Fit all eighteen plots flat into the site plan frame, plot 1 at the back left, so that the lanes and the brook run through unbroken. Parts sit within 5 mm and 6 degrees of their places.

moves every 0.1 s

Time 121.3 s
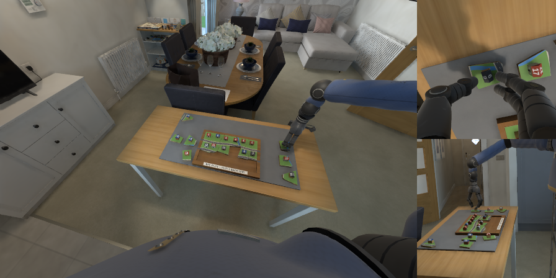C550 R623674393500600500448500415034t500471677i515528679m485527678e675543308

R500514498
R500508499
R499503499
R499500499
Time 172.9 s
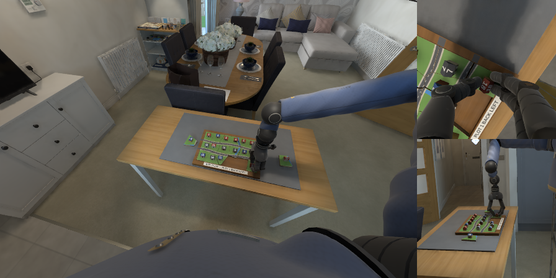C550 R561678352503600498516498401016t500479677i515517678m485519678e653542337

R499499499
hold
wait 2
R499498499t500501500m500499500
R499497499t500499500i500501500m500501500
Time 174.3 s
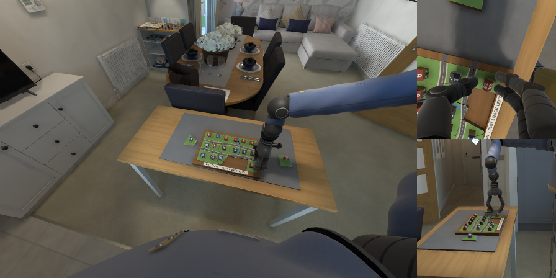C550 R565670353501600498487498401034t500471677i515527678m485527678e658540332

R517489503500536499500e516497481
R517494504500537500500e516499480
R517497503500537500500e517502479
R517499502500537499500
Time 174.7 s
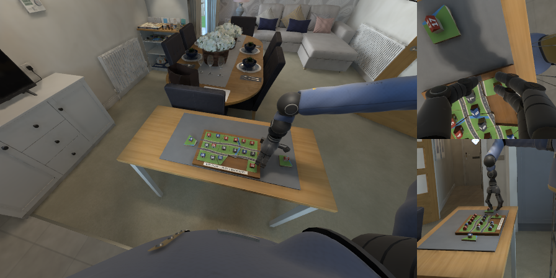C550 R573668355500600497438498422034t500471677i515527678m485527678e664539324

R517499502500537499500
R517499503501537499500
R517499503501537500500e516504478
R517499502500537500500e513504480
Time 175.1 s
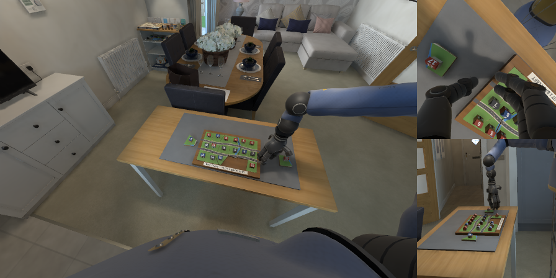C550 R581669357499600498406498465034t500471677i515527678m485527678e670541316

R517498502500537499500e513504481
R517499502500537499500e513504481
R517498503501537499500e512504481
R517499503500537499500e511506482
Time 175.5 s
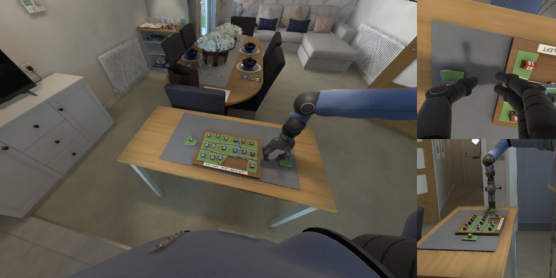C550 R588668358499600499402499519034t500471677i515527678m485527678e674542309

R517499503500537499500e511506482
R517498503500537499500e510504483
R517499502501537499500e509504483
R517499502501538499500e509504483
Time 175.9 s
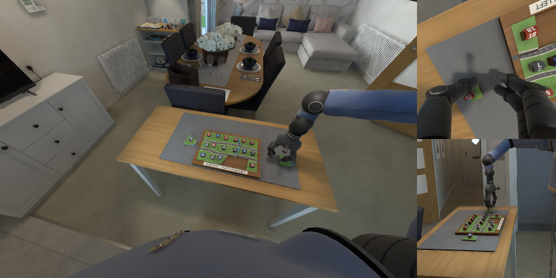C550 R596668360499600500426499567034t500471677i515527678m485527678e678543302

R517498503500538499500e509504484
R517498503500537500500e507504485
R517500502500537500500e507503485
R517499503500537499500
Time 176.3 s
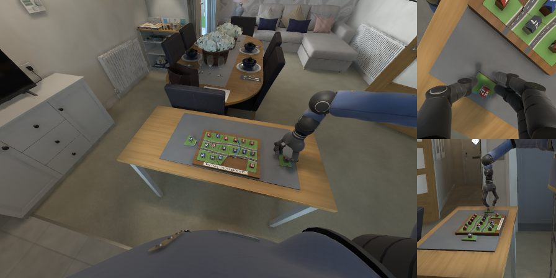C550 R603669361498600500473500596034t500471677i515527678m485527678e681545296

R517498503500537499500
R517498503500537499500
R517498503500536499500
R515500502500533499500
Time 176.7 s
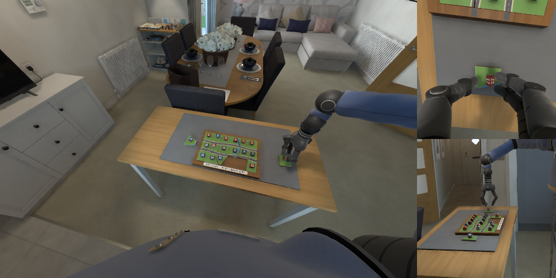C550 R611669363499600500525500597034t500471677i515527678m485527678e683547292

R512501501500528499500
R509504501501521499500
R506507500501514500500
R502507499500507500500e500500499
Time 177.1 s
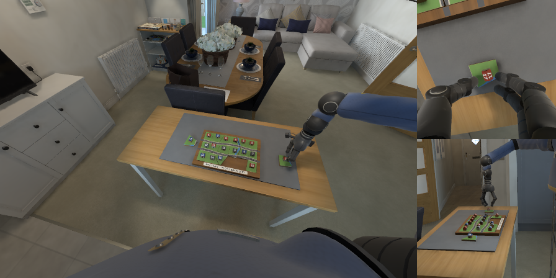C550 R615672364499600500551500586034t500471677i515527678m485527678e684549289

R500505499e500498501
hold
R499500499
hold
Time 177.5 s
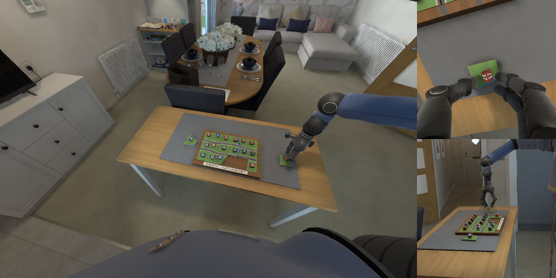C550 R615672364500600500551500586034t500471677i515527678m485527678e684547290

hold
R499503499
R499509499
R499512499
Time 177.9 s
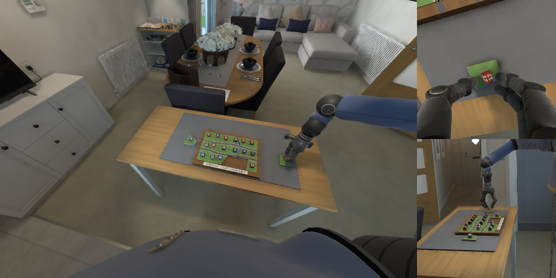C550 R615675364500600500551500586034t500471677i515527678m485527678e684548291

R499512499
R499508499
R499505498
hold
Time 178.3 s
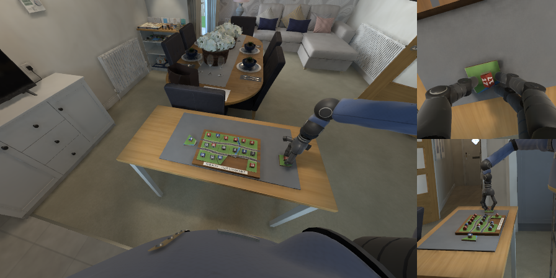C550 R615679364500600500551500586034t500471677i515527678m485527678e683549292

hold
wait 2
R499499500t500505500i500497501m500495500
Rt500506500i500496501m500494500
Rt500506500i500495500m500494500
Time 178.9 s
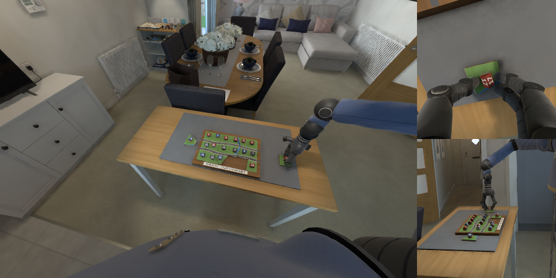C550 R615679364500600500551500586027t500475677i515525679m485524678e683549292

Rt500506500i500494500m500494500
Rt500503499i500497499m500497499
Rt500510496i500492497m500492497
Rt500502499i500498499m500498499
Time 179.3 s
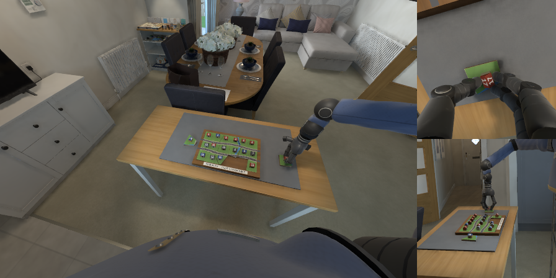C550 R615679364500600500551500586016t500480676i515520678m485518677e683549292

Rt500505499i500495499m500497499
R499493499t500508498i500491498m500495499
R498487499t500512496i500489497m500493498
R496480499500497500500t500509496m500495498
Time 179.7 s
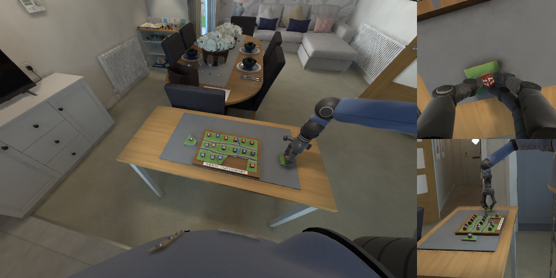C550 R615677364499600500551500586011t500483676i515521678m485513676e683549291

R494476498500493500500t500507498i500491498m500498500e501492497
R487475498501485500500t500504499i500493498m500501501e498490502
R479477498501476500500t500500501i500495499m500504502
R473485497502469500500
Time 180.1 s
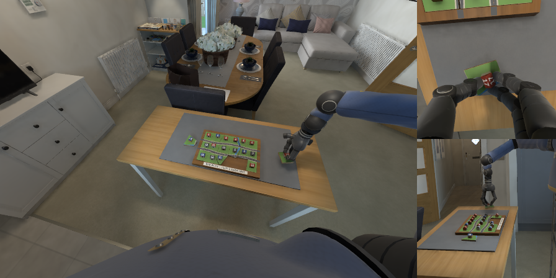C550 R611669364499600501537499593011t500483676i515521679m485513677e683546292

R470492497502465500500
R470498496502464500500t500501499i500496499
R470499496501464500500t500501499i500497499e494497515
R470498496501464501500t500501499m500501500e493495515
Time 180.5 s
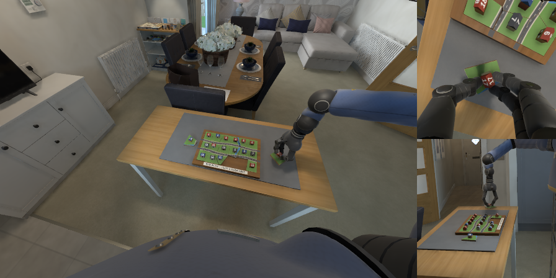C550 R598667362498600504481496598015t500481677i515521679m485516678e680545298

R470498497502464501500
R470499497502464502500t500501500m500501500
R470499496501464502500i500498499
R470498497501464502500e492499515
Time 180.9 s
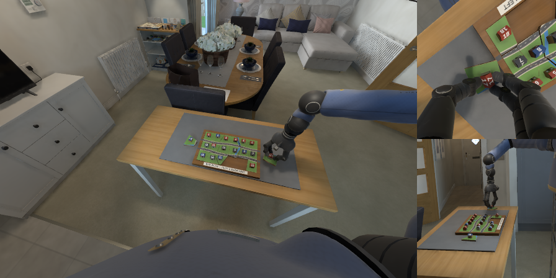C550 R587667361495600504439494579016t500480677i515520679m485517678e677544305

R470498497501464502500e490497517
R470498497501464503500e490497516
R470498497500464503500e490498517
R470498497500464502500e487497521
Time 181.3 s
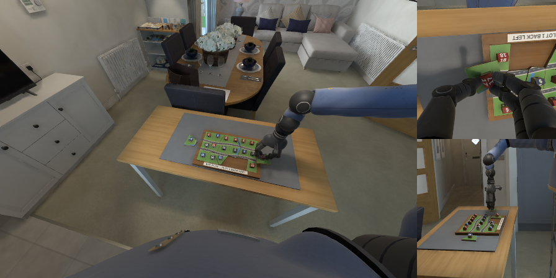C550 R573667360490599501405490531016t500480677i515520678m485517678e671542314

R470499497500464502500m500501500e483498524
R470498497499464502500e483499524
R470498497499464502500e480498526
R470498497499464502500e478498527
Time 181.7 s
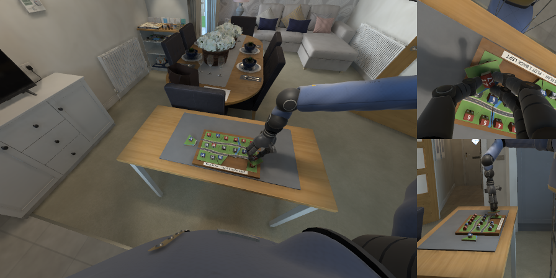C550 R562666359489599495402488485016t500480677i515520678m485517678e663541326

R470498497499464502500e476495528
R471499497499466502500e473495528
R472499498499468502500
R477501498499474502500
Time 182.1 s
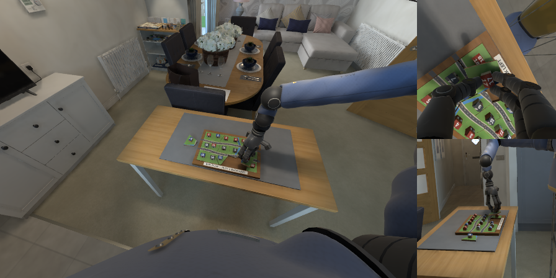C550 R549666358491599488426485435017t500480677i515520678m485518678e651538338

R483504497499480501500
R490508498499488500500
R494510499500494500500
R497509499
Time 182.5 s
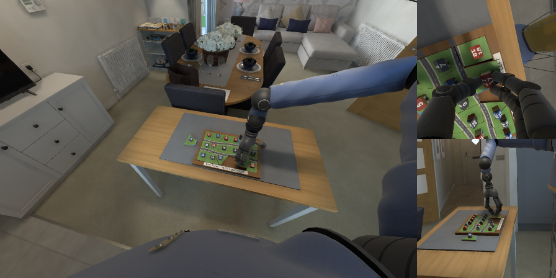C550 R544670357493599485441483421017t500480677i515520678m485518678e645540344

R499506498
R500503498
hold
hold
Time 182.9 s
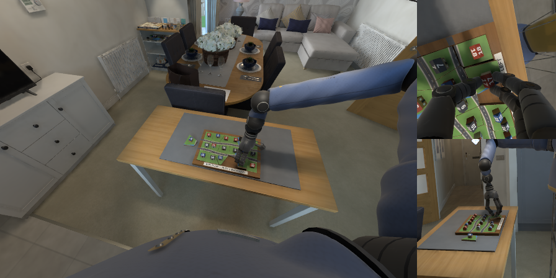C550 R544672357493599485441484421017t500480677i515520678m485518678e645542344

hold
R498499499501500500500
R498500499502501500500
R498503499e502501499
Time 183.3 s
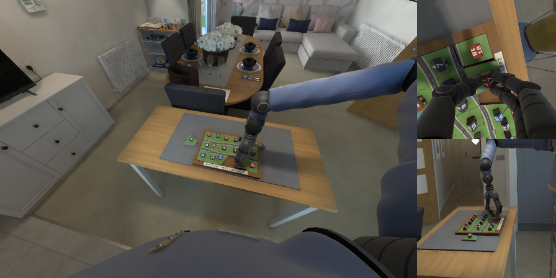C550 R544673357493599487440485421017t500480677i515520678m485518678e645542344

R499506499
R499505499
R500502500
R502500501501500500500
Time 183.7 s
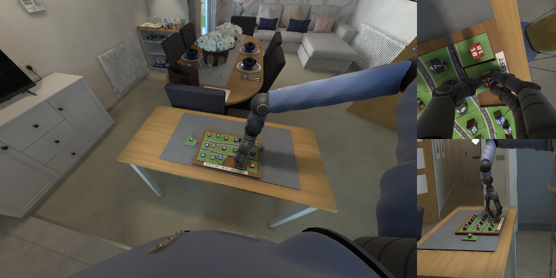C550 R544675358493599487440485421017t500480677i515520678m485518678e644542345

R502500501502500499500
R501501499506500498500
R498502497509499496500
R497503495509500496500
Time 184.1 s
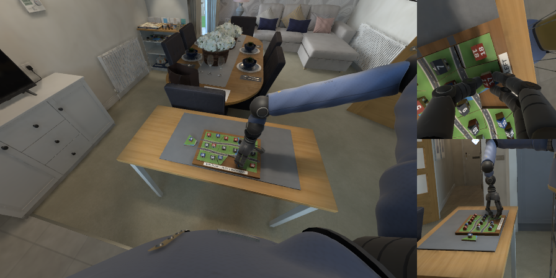C550 R545676358496600495440494420017t500480677i515521678m485518678e644543345

R497503496508500496500
R498501497
R499499497502500499500
R499500498
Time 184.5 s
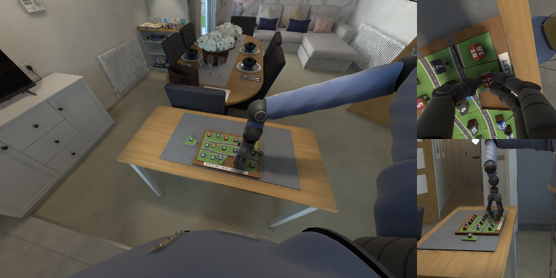C550 R545677357499600501440500420017t500480677i515521678m485518678e642543347

R499502499
hold
R499500499
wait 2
R499498499i500499500
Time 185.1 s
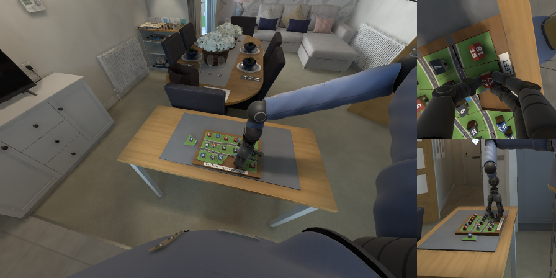C550 R544678357499600501440500420016t500480677i515520678m485518678e642544347

Rt500501500
R499497499t500499500i500501500m500501500
Rt500497500i500502500m500503500
R499497499t500496500i500504500m500504500
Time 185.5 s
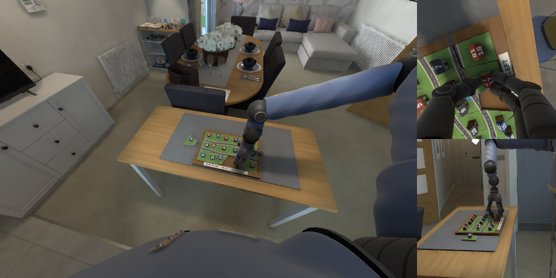C550 R544677357499600501440500420019t500479677i515522678m485519678e642544347

R499497499t500495500i500505500m500505500
R499493499t500493499i500506499m500507500
R496488501500502500500i500503499e501490499
R487483506500507500500i500502500m500504500
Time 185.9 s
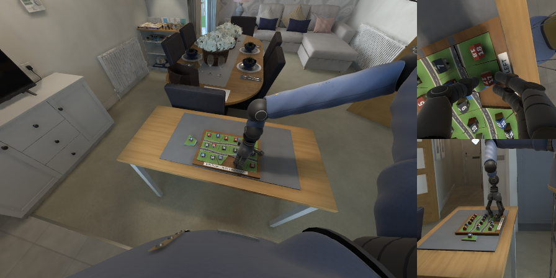C550 R544676357499600501440500420030t500473677i515527678m485524678e641542347

R476480513500513499500t500499500
R463483521500522499500
R452488528500528500500
R448494530499531500500e455502528
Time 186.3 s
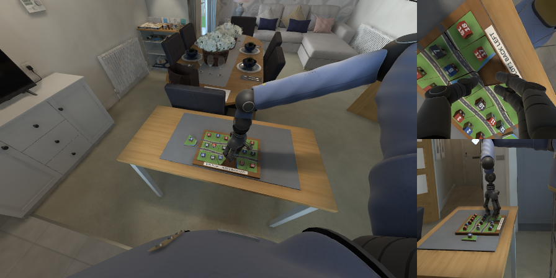C550 R530669365499600501419500441034t500471677i515528678m485527678e628539356

R447498530500532500500e453505527
R447499530500533500500e451506525
R447499529500532500500
R447498530501532500500
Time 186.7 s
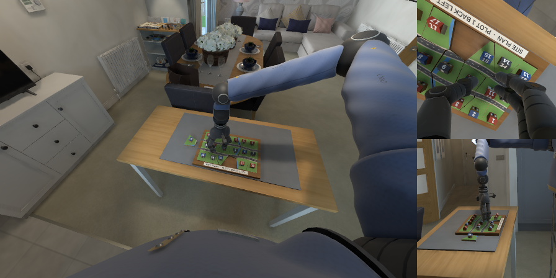C550 R511668377500600500402500479034t500471677i515528678m485527678e607540367

R447499530501532500500
R447499531501532501500
R447499530501532501500e450501513
R449500529501531500500e445493512
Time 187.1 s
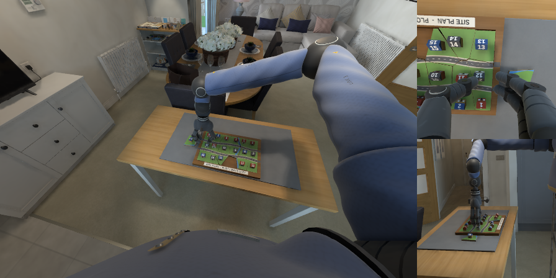C550 R486668391500600500405500532034t500471677i515528678m485527678e586544374

R452501527501529500500e450500509
R460504522501524501500e464510506
R471509516501518501500
R484506511501511500500
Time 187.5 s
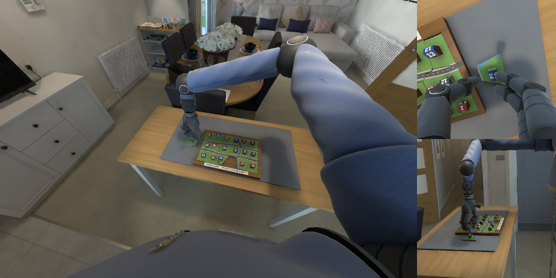C550 R470671401500600500422500563034t500471677i515528678m485527678e569546377

R492507504501506500500
hold
hold
hold
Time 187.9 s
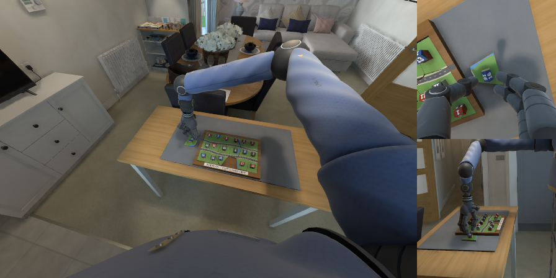C550 R468673403500600500426500567034t500471677i515528678m485527678e566548377

R499500499
hold
hold
hold
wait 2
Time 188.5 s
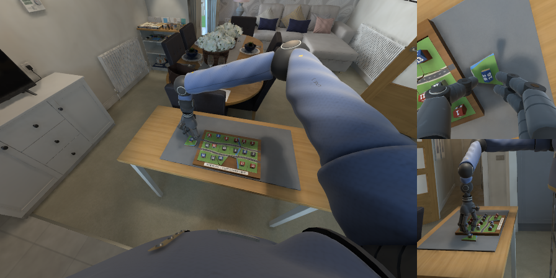C550 R468673403500600500426500567034t500471677i515528678m485527678e566549377

R500504499
R500510499
R499513499
R499512500
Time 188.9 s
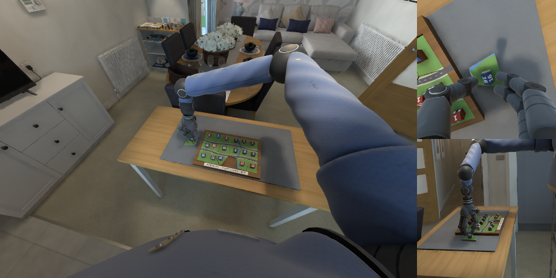C550 R468678403500600500426500567034t500471677i515528678m485527678e566551377

R499509499
R499505499
hold
R499500499
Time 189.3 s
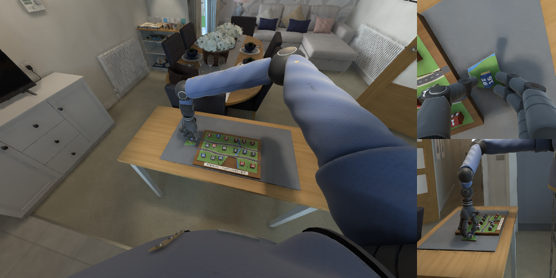C550 R468680403500600500426500567034t500471677i515528678m485527678e565553377

hold
hold
Rt500504500i500496500m500496500
R499500499t500505500i500495500
Rt500505500i500495500m500496500
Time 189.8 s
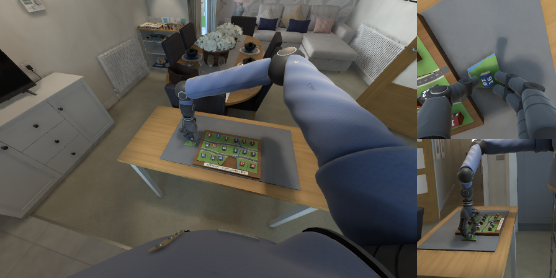C550 R468680403500600500426499567031t500473677i515526678m485526678e565554377

Rt500505500i500495500m500496500
Rt500505500i500495500m500496500
Ri500496500m500496500
Rt500503499i500497499
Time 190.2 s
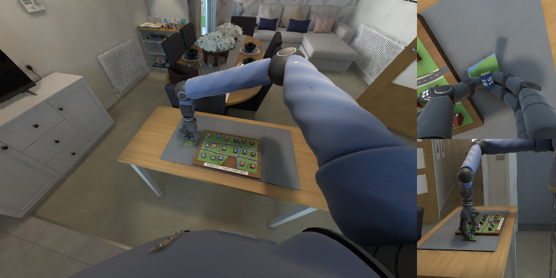C550 R468680403500600500426499567019t500479677i515520678m485520678e565554377

R500498499t500508497i500493497m500494498
R500493499t500514494i500489495m500491496
R499487499t500512495i500490496m500493497
R499479499t500509497i500489497m500496499
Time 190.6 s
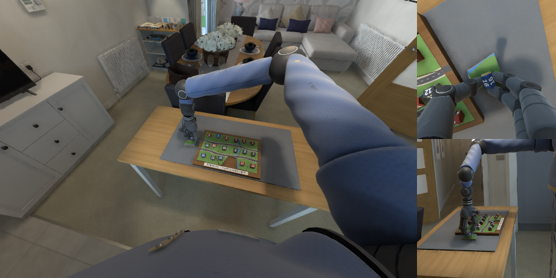C550 R468678403500600501426499567011t500484675i515520678m485513675e566552377

R501473497499498500500i500488496e505482500
R510470492499491500500
R520473485498483500500t500507498i500490497m500499500
R532481477497474501500t500506498i500491497m500500501
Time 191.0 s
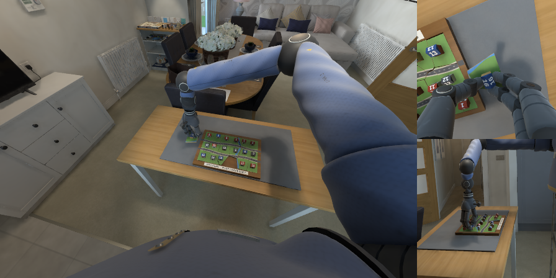C550 R472667400500600499418500557011t500483675i515520678m485513676e572543376

R541489470496467501500t500505499i500492498m500501501e537484493
R546495467495464500500t500503499i500493498m500501500e536485492
R545498467495463499500t500502499i500494498m500502500e533484491
R545500467495462498500t500501500i500495499m500503501
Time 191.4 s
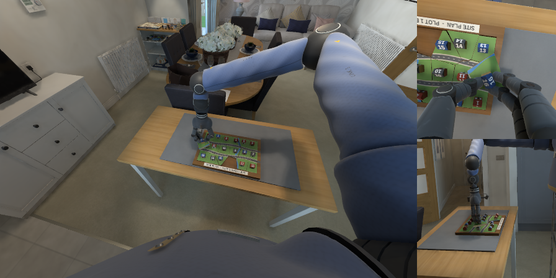C550 R490664387501600494401501510012t500483676i515521678m485514676e587536373

R545499466495462497500t500500499m500503501
R545498466496462497500t500501500i500494499
R545499466496463497500i500496499e522485491
R545499467497464496500t500503499i500494498m500499500e520483491
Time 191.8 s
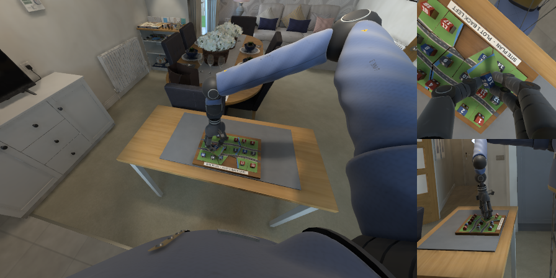C550 R507663375507599492407504463015t500481676i515520678m485517677e598529369

R542500469497466496500t500504499e517487492
R534505474498471496500i500495499e513495495
R525509480498478497500t500503499i500496499m500501500e509501497
R515514487499487498500t500502499e503507500
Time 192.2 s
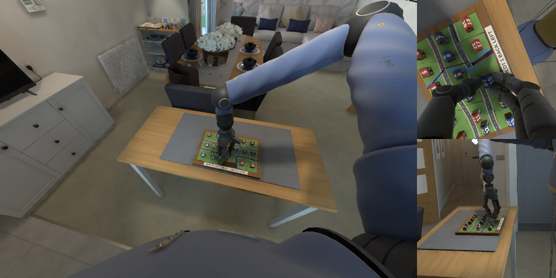C550 R525666363516599494436506423014t500481676i515520679m485516677e604525367

R507515493500493499500t500501500i500496499
R502513496i500497499m500502501
R500509498
R499504499
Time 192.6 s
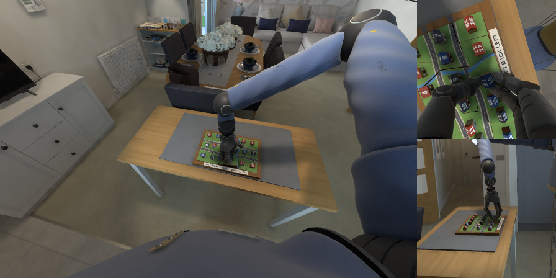C550 R527672361517599495441506419016t500480677i515520679m485518678e604529367

Rt500501499
hold
hold
hold
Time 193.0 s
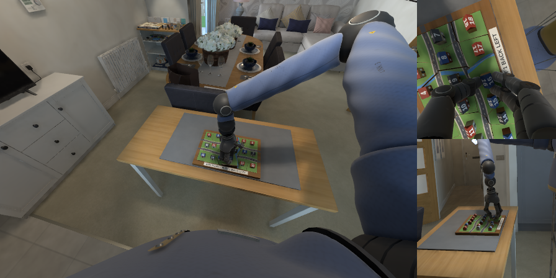C550 R527673361517598495441506420016t500480677i515520678m485518678e603530368

Rt500503499i500496498m500499499
R499498499t500504499
Rt500505499i500495499
R499498499t500506499i500495499m500498500
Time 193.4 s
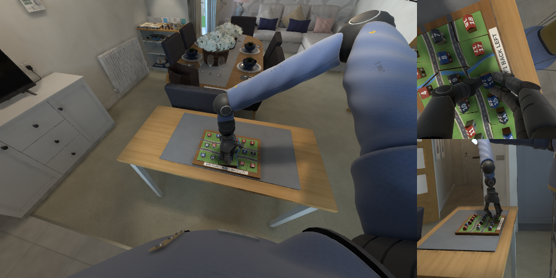C550 R527672361517599495441506420015t500481676i515519678m485517677e603530367

Rt500505498i500494498
Rt500503499i500494498m500499500
Rt500501499i500495498m500501500
R499500499499501500500t500501500i500496499
